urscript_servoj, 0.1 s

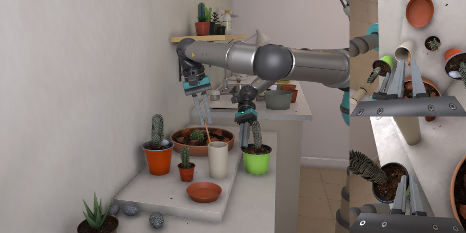R joints 94 -8 -125 64 -16 46 -56, 348 222 60, -36 59 -72, 92 9 -38, 6. L joints 131 79 -126 82 109 -102 -39, 334 436 197, -10 -20 -97, 66 72 -22, 12. Torso joints 255. Camera -331 1132 452, 74 -63 -24, -66 -75 -4
servoj([1.6348, -0.1320, -2.1858, 1.1219, -0.2773, 0.8075, -0.9834]) # right
rq_move(236) # right
servoj([2.2931, 1.3716, -2.1938, 1.4315, 1.8971, -1.7749, -0.6834]) # left
rq_move(217) # left
set_torso([0.255])

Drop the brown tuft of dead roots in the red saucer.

servoj([1.6346, -0.1392, -2.1931, 1.1175, -0.2805, 0.8090, -0.9769]) # right
rq_move(238) # right
servoj([2.2944, 1.3682, -2.1910, 1.4265, 1.8986, -1.7804, -0.6846]) # left
rq_move(194) # left
